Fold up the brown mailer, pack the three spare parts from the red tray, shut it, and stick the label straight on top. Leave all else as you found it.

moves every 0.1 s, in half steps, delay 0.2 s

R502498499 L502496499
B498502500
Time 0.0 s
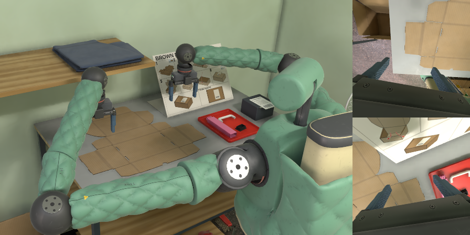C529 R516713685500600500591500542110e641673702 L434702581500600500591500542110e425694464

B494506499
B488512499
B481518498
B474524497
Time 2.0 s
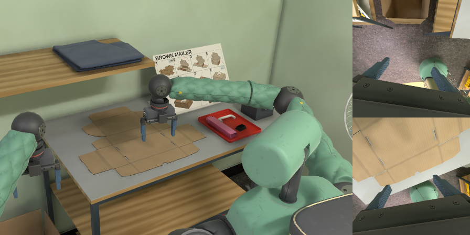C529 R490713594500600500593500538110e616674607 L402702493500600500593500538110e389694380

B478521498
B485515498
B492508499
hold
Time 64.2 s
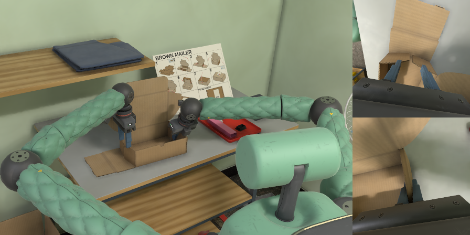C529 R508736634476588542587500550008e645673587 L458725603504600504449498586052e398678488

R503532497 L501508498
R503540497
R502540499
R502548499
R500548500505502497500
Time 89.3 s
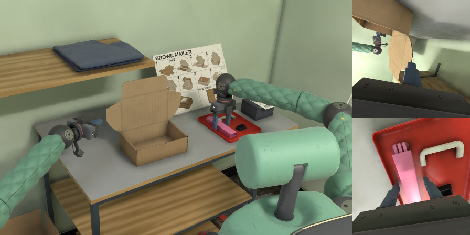C529 R561739668500600500583500555063e657677584 L434702605548517586413500549000e376705436

R501498498500500500494
hold
R502496499500500500494
R502496499
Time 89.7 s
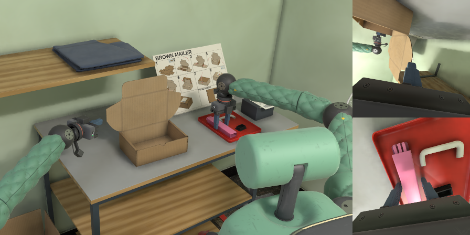C529 R562739668500600500583501555051e658677584 L434702605548517586413500549000e376705436

R502496499500500500494
hold
R502498499502500501494
hold
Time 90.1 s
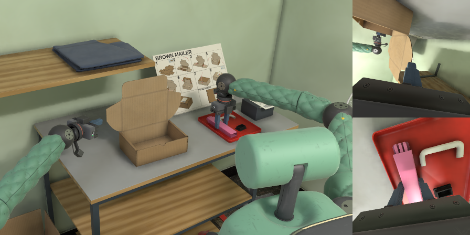C529 R562739668500600500583500555039e658677584 L434702605548517586413500549000e376705436

hold
hold
R501498498500498500494
hold
hold
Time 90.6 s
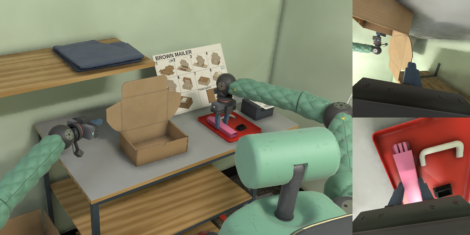C529 R562739668500600500583500555037e658677584 L434702605548517586413500549000e376705436

R502498499
Re482502505
hold
R502480499
R502448499
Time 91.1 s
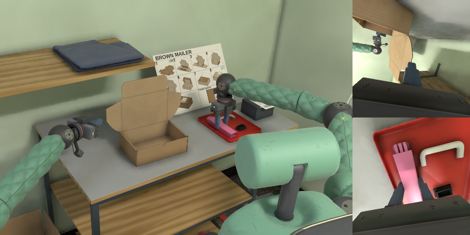C529 R561739668500600500583500556037e658676584 L434702605548517586413500549000e376705436

R496422491500508500500
R485414479499518502500
R471426461501534502500
R457450445501550504500e485476500
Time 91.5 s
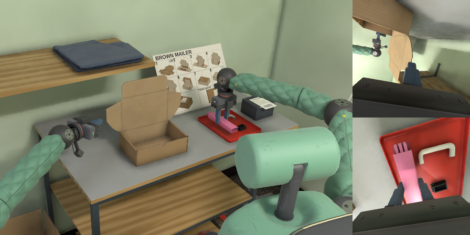C529 R561733668500600500583500555037e658673584 L434702605548517586413500549000e376705436

R450468434501560504500
R446474433500562506500
R443474436500560506500
R438478439498558506500
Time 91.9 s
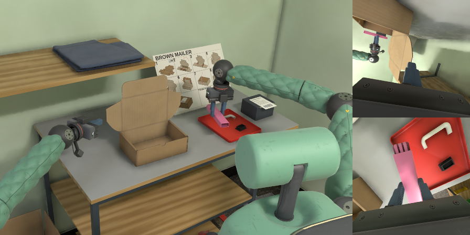C529 R554720659498600501596502529037e658666583 L434702605548517586413500549000e376705436

R425482440499554504500e452486509
R415488445501546504500e439486512
R404492449501540504500e423488514
R403498452501538504500e417492514
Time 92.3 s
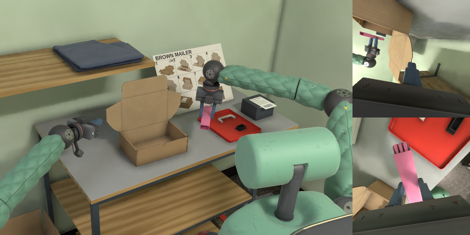C529 R538715644495600503598505481037e654662583 L434702605548517586413500549000e376705436

R405498455501538504500
R405496455501538504500
R405496455499538504500
R405496455501538502500
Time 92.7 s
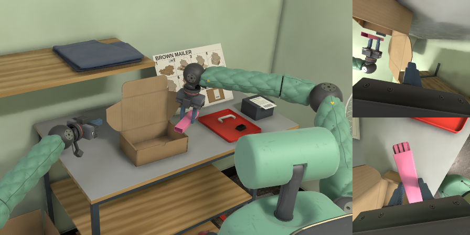C529 R517715634494600505588508453037e640658585 L434702605548517586413500549000e376705436

R406502455501538502500e402494502
R412510457501534504500e409498500
R434512467501526504500
R473504486
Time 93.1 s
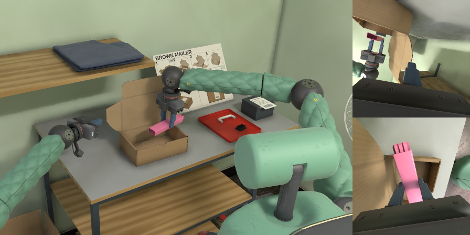C529 R496715624494600507571509430037e622656585 L434702605548517586413500549000e376704436

hold
hold
R502496499500500500500
R496514505505500504500
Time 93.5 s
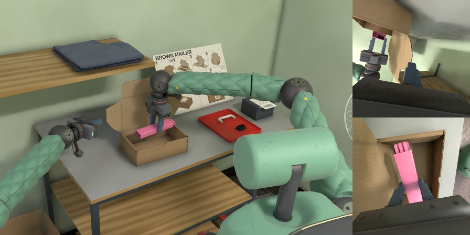C529 R487717620494599509562511422037e615655585 L434702605548517586413500549000e376704436

R491546516515500513500
R489570526524500519500
R488578530527500522500
R487568523522500519500
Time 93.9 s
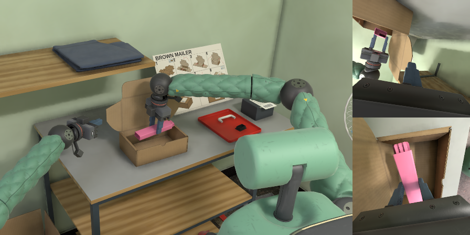C529 R486721622490599513562517423037e616657586 L433702605548517586413500549000e376704436

R492552514515500513500
R496532505509500507512
hold
R502500499
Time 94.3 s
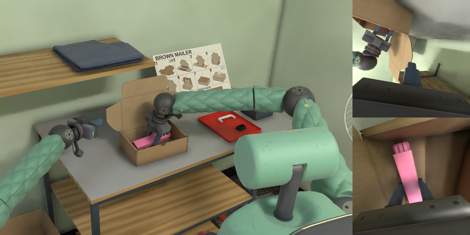C529 R483735627478594527559535427037e619665588 L434702605548517586413500549000e376704436

hold
hold
hold
hold
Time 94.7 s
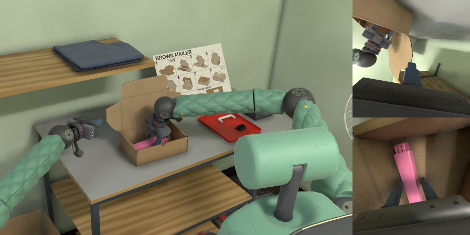C529 R483738627477593530558538428049e619666588 L434702605548517586413500549000e376704436

hold
R507460490e497486497
R514422479e504464493
R519400468
R529408469498500499496
R558440493495500496500
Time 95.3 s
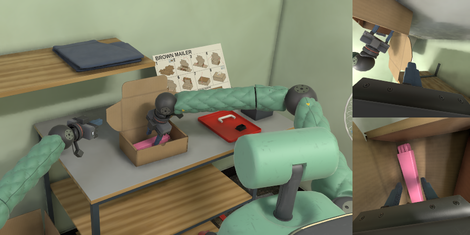C529 R484731626477593530558538428049e621661587 L434702605548517586413500549000e376704436

R589474523493502494494
R605490533491504493496e565510497
R607490534489504495494e564508495
R607488534490504493500e562510492
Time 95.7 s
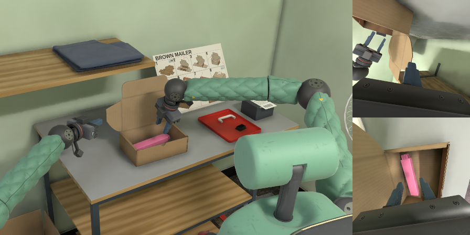C529 R496718624479594527558535426043e632655585 L434702605548517586413500549000e376704436

R604490535491504493497e556514493
R601492547491504493500e547516494
R592498557491504493500e534518497
R585504569490504493500e518520501
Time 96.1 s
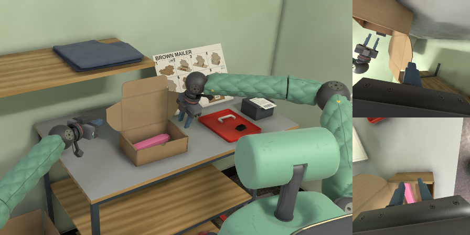C529 R519716632484596521557527422034e649656582 L434702605548517586413500549000e376705436

R574508579491502493500
R568510585491502493500
R567512587491504493500
R566512585493504494500
